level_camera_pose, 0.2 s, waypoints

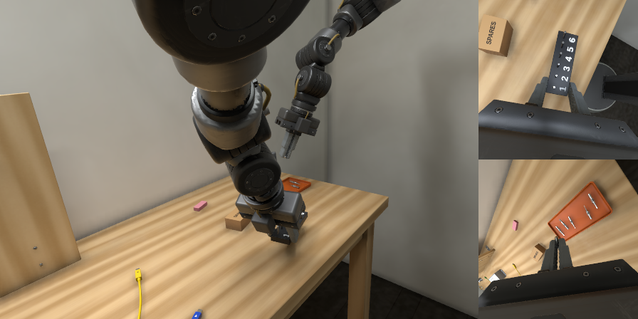R 112 236 768, -40 92 -1, 89 38 26, 6. L 58 315 486, 25 87 43, 86 0 -50, 39. Base. Camera 369, -3 30 95, 100 9 0
R528559442460592499589538526006 L514579371525587543586500450039 B500500500

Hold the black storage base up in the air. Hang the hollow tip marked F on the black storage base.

R529552435441580499580559491000 L516572374520586546592500460030
